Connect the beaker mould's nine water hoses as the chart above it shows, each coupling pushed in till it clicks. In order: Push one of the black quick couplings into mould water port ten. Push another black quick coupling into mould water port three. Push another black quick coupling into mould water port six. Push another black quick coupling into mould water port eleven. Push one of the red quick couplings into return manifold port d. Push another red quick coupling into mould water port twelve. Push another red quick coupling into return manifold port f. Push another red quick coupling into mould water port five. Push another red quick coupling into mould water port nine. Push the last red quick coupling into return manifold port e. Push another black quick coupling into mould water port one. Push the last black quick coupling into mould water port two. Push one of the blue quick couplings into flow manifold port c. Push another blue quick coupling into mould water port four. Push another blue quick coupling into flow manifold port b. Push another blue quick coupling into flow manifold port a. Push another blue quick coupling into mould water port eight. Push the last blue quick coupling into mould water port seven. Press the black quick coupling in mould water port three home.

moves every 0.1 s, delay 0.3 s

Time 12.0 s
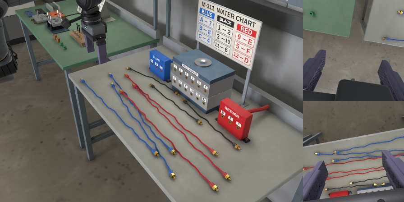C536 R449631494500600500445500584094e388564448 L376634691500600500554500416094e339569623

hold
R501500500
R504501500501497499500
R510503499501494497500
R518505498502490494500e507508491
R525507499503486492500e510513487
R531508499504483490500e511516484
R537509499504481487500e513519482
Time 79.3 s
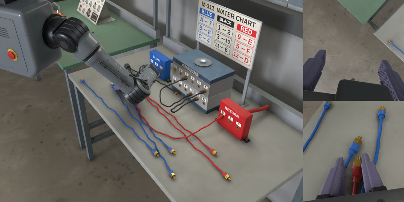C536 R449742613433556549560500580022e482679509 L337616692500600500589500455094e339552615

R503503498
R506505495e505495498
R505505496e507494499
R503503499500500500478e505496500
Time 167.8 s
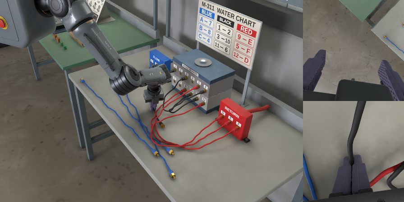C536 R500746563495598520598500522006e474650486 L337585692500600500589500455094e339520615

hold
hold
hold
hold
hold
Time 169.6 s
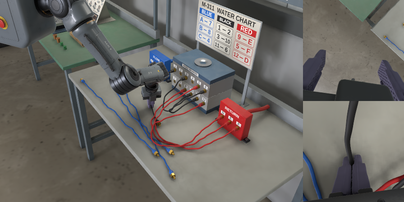C536 R495744571496598520598500520006e473653491 L337585692500600500589500455094e339520615

R489492524501503500500
R489493524500503500500
R488493524500503500500
R489492523500503500500
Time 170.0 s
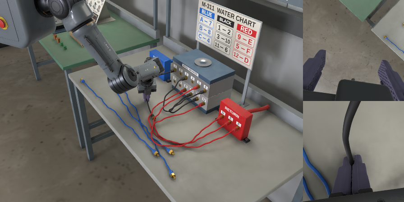C536 R490741581497598521599500516006e470656497 L337585692500600500589500455094e339520615

R493494517500502500500
R496497510500502500500e495503509
R498498504e495503505
R499500501
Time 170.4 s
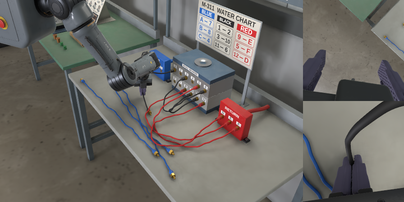C536 R485738591498598521599500511006e469658504 L337585692500600500589500455094e339520615

R500500500
hold
R500498500
R499489501500502500500
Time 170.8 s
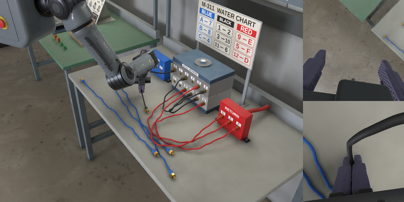C536 R484738593498598521599500510006e467658505 L337585692500600500589500455094e339520615

R498478502499506500500
R494467504499516501500
R491461506499527501500e482510511
R492468506499533500500e476512516
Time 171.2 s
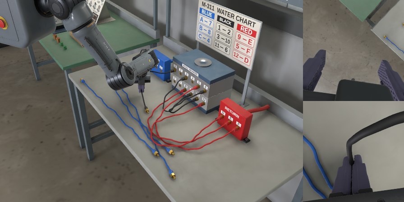C536 R484734593498598521600500508006e467659505 L337585692500600500589500455094e339520615

R493479507499534500500e475512520
R495487508499532500500e465514525
R496492507499529499500e452515525
R494494507499529500500e453512520
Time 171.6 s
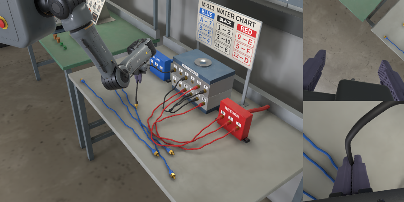C536 R480720595506598520595501468006e458663511 L337585692500600500589500455094e339520615

R495495508499532500500e467506509
R497495510499535499500e485503503
R497496510500535499500
R498497512500535499500
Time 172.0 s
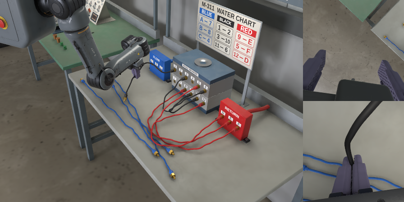C536 R478717599514598515570501429006e440668519 L337585692500600500589500455094e339520615

R498499513500535500500
R499501514500534500500
R500502514500534500500
R502503515500534500500
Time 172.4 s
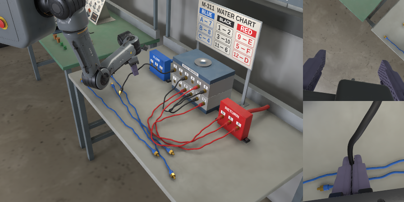C536 R477715603520598505524500403006e441667522 L337585692500600500589500455094e339520615

R503505516500534500500
R504508516500534500500
R506512515500534500500
R508517514500534500500
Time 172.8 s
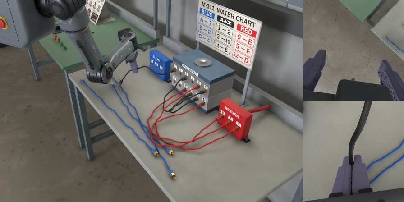C536 R477717610520598494471500404006e444665531 L337585692500600500589500455094e339520615

R511523513501534500500
R511531511501531500500
R511540507500524500500
R508539504500516500500
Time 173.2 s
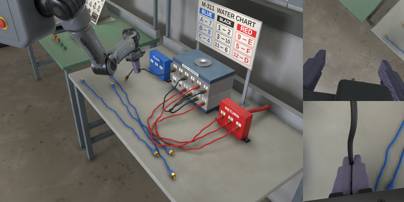C536 R480723616514598484427499432006e449660541 L337585692500600500589500455094e339520615

R505527501501508500500
R502515500501503500500
R501506499
hold
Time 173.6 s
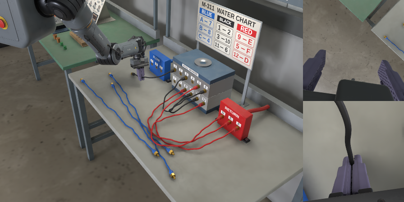C536 R484739619508598480408499460006e452654550 L337585692500600500589500455094e339520615

hold
hold
R500500500500500500524
hold
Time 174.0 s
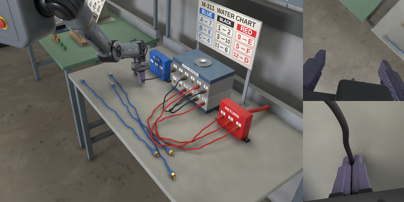C536 R485741619507598481408499461006e452654551 L337585692500600500589500455094e339520615

hold
hold
hold
hold
R500497500
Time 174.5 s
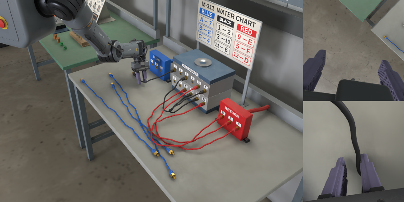C536 R485741619508598481408499461030e452654551 L337585692500600500589500455094e339520615

R500492500500499500500
R500483500499496499500
R499473500499491499500
R497468500498485499500
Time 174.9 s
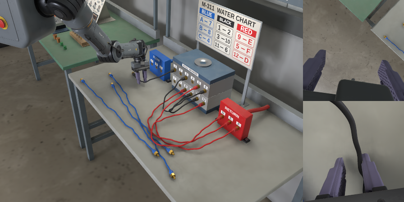C536 R484740619508598481408499460030e452655550 L337585692500600500589500455094e339520615

R496468499496478498500
R495470500496474497500
R495474500497473496500
R496480500497476497500
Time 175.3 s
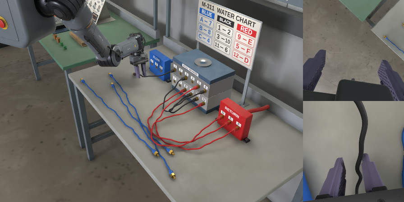C536 R483727619514597480420500441030e451657545 L337585692500600500589500455094e339520615

R497487500497484498500
R498493501499491499500
hold
hold
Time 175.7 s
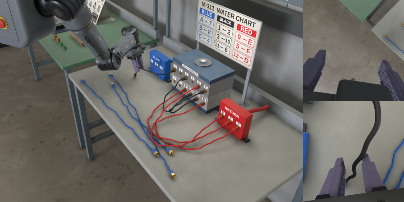C536 R482717619525595483444500417030e452659541 L337585692500600500589500455094e339520615

hold
hold
hold
R502504498500503501500
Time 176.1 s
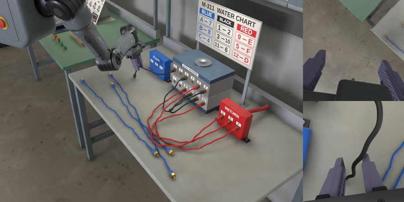C536 R481717619526595484447500415030e452659541 L337585692500600500589500455094e339520615

R504509497501508502500
R507515495503514504500
R508520494505518505500
R508524493505519505500
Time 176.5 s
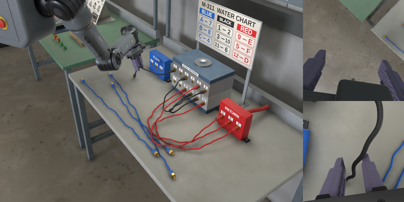C536 R482719618524596483442500419030e452659541 L337585692500600500589500455094e339520615

R507524494505518505500
R507524495506518504500
R506525496505517503500
R505526497504515502500
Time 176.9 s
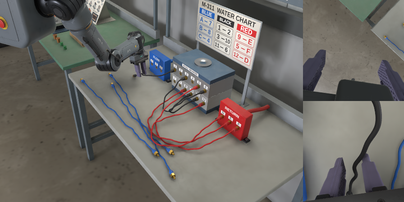C536 R485729616511598485422500438030e451660541 L337585692500600500589500455094e339520615

R504524499504513502500
R502518499504508501500
R500511500502504500540
R500505500501501500540
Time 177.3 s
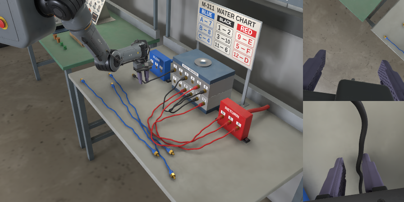C536 R488740614504599490409500458030e451659541 L337585692500600500589500455094e339520615

R500500501500500500540
R500499500500500500540
R500500500500500500540
R500500500500500500531
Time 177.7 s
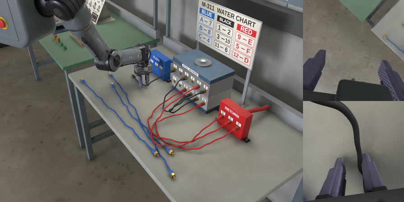C536 R488743614504600492408500461030e451659541 L337585692500600500589500455094e339520615

hold
hold
hold
hold
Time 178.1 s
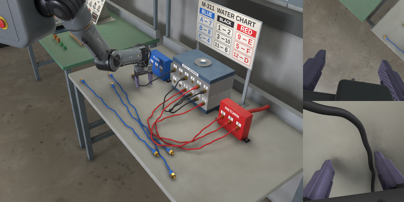C536 R488743614504600492408500461074e450659541 L337585692500600500589500455094e339520615

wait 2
R500490500
R499476499500499500500
R498459499499495500500
R496448499498490500500
R496453502498480499500
